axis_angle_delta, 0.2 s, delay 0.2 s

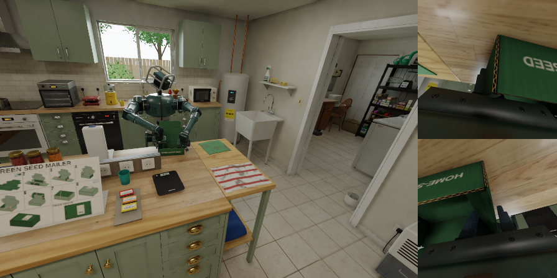R 445 -43 47, -44 3 -90, -7 -100 0, 43. L 462 155 23, -57 5 -82, -8 -100 0, 9. Base. Camera 1848 -84 770, -86 30 -42, 30 95 6

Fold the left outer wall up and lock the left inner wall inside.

right position: 0.2 -0.8 -0.9; rotation: -0.46 0.83 0.33 15.0; gripper: 1.4
left position: -0.3 0.1 -0.7; rotation: 0.06 1.00 0.00 3.1; gripper: 0.7
base: 0.0 0.0 0.0
